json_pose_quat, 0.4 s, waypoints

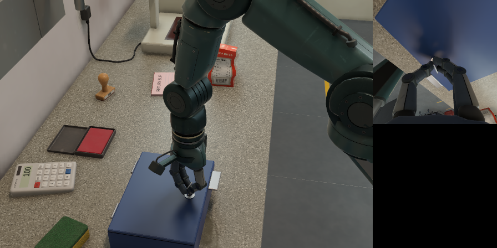R 390 -227 96, 0 0 -100, 50 -86 0, 0, tips 0 -6 121, 10 3 122, -10 8 124. Camera 549 410 753, -19 -77 -60, -97 25 -1
{"arm": {"position": [0.390, -0.227, 0.096], "rotation": [0.001, 0.965, 0.261, 0.001], "gripper": 0.000, "thumb": [0.000, -0.006, 0.121], "index": [0.010, 0.003, 0.122], "middle": [-0.010, 0.008, 0.124]}}

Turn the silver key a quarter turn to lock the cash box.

{"arm": {"position": [0.390, -0.229, 0.095], "rotation": [0.002, 0.992, -0.130, 0.000], "thumb": [0.000, 0.022, 0.100], "index": [0.010, -0.017, 0.110], "middle": [-0.010, -0.020, 0.106]}}
